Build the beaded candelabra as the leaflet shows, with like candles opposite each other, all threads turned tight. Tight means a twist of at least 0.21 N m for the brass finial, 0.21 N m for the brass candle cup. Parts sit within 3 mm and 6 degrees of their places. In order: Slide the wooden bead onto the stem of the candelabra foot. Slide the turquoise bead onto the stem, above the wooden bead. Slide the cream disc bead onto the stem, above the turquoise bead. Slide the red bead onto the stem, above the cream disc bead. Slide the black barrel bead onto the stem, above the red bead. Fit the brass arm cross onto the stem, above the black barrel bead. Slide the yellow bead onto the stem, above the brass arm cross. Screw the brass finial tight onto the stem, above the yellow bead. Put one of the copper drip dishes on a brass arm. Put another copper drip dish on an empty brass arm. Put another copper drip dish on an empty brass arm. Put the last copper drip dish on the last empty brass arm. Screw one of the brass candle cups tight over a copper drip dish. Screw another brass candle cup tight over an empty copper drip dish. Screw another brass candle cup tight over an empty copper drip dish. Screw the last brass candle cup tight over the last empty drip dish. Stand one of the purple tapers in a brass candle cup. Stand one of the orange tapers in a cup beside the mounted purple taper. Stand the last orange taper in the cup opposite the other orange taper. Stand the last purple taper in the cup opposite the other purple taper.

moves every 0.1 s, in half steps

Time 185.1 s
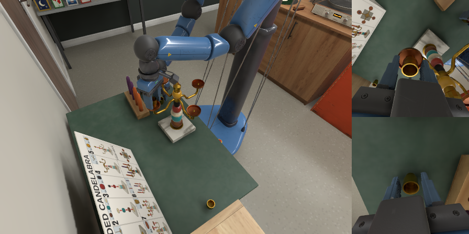C550 R479691438500600500424500435041e518589494 L478631378500600500538500592043e550582411

L500500500500396500500
L500500500500416500500
L500500500500440500500
L500500500500468500500
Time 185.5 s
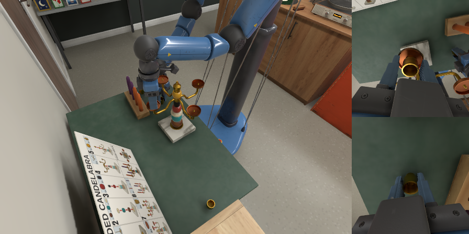C550 R479691438500600500424500435029e518589494 L478632378500600500483500598043e550582411

hold
R500500500500500500490 L501498502501498502500
hold
hold
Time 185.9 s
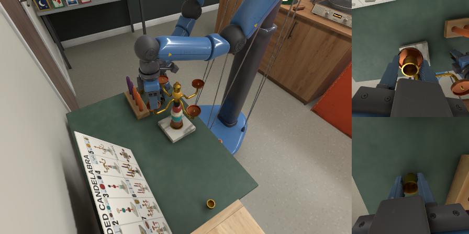C550 R479691438500600500424500435029e518589494 L478632378500600500480500598043e550583411

hold
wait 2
R500486500 L500486500498498501500
R502468503500496500500 L502470499498496504500
R515450509500488500500 L512456498497490510500
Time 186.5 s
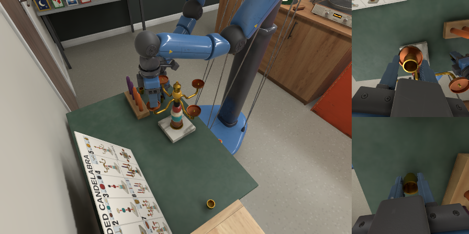C550 R480686439500600500426500433029e520591496 L478627378497600499478500598043e551583412

R532436515500482500500 L529450498496486514500
R551430519498474497500 L555460489495482517500
R565434518495470494500 L578474479494478518500
R570438508495468494500 L588488469495478517500
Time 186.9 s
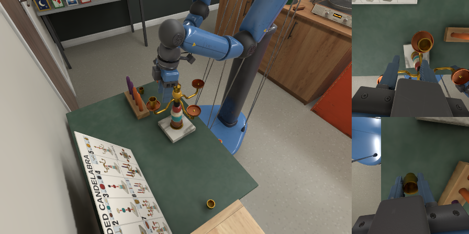C550 R491671442502600497440499420029e530596509 L491619374485599494464500593043e563589414

R568438499497466492500 L589496460496480514500
R561438487498466491500 L589500455495482509500
R555436477498466491500 L588502453495482507500
R545430464498466494500 L588502453498482504500
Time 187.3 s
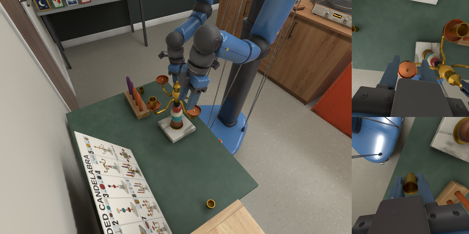C550 R504657439508600497463500407029e534597513 L511619364479597488451500587043e578595418

R534424453499466498500 L589500455498484501500
R519420444500468500500 L592500458498484501500
R504420441501468502500 L594502461500484500500
R486420440501468502500 L596506467500484497500
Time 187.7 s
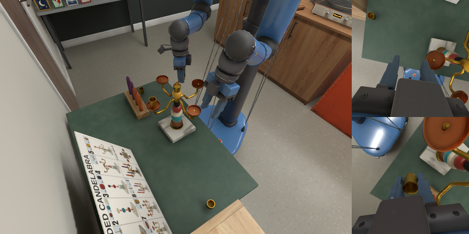C550 R507640427508600499487500401029e531595503 L531619355479597486441499581043e586596421

R470422442501468504500 L593510472500486497500
R452426452501468507500 L581514479500488497500
R440434463499468508500 L567516488499492498500
R434452478499468506500 L543516494497496500500
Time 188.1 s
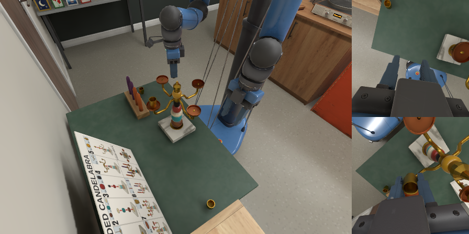C550 R496625417503600500512500401029e525589489 L548623351481597484435499576043e592597425

R434472494499468506500 L526512497497498500500
R446500502499468506500 L512506498498498501500
R462520507498470504500
R481526508500482503500
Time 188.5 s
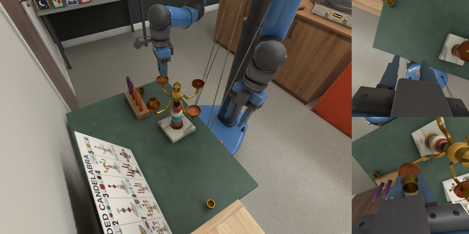C550 R485626418501600500534500406029e520587486 L550624351480597483434500575043e593598428

R495522504498492501500
R500512500
R502504499
hold
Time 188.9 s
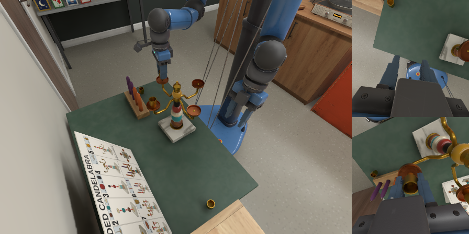C550 R485628417500600500536500407029e521587487 L550624351480597483434500575043e593598427

hold
hold
R500500503
R499502506
R498506504
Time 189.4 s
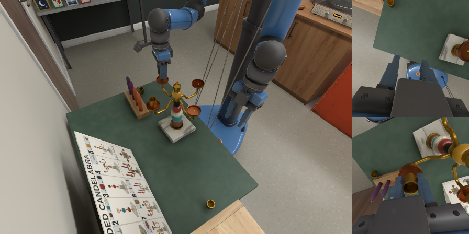C550 R485629418500600500536500407029e521587488 L550624351480597483434500575043e593598427

R500508503
R501510502
R500510500
hold
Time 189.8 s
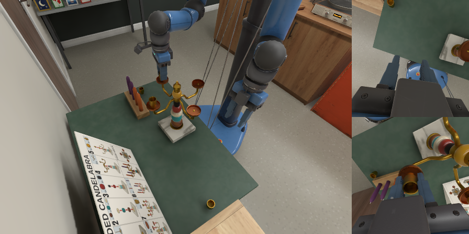C550 R485630418500600499536499407029e521587488 L550624351480597483434500575043e593598427

hold
hold
R500502500501528502500
R500502500501558502500
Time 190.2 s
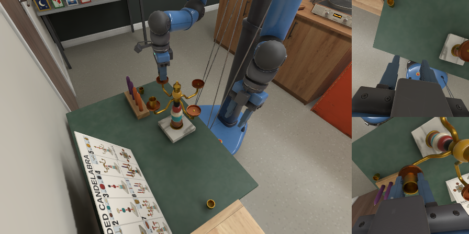C550 R485630418500600500522500402029e521587488 L550624351480597483434500575043e593598427

R500502503500580500500
R500502503500598500500
R500502503502606499500
R500502503500606500500
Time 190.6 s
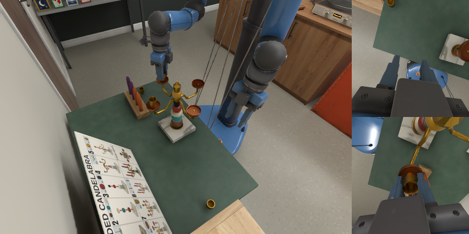C550 R485630418500600500452500413029e521588488 L550624351480597483434500575043e593598427

R500502503500608500500
R500500503502608499500
R500500503500606500500
R500502503500606500500
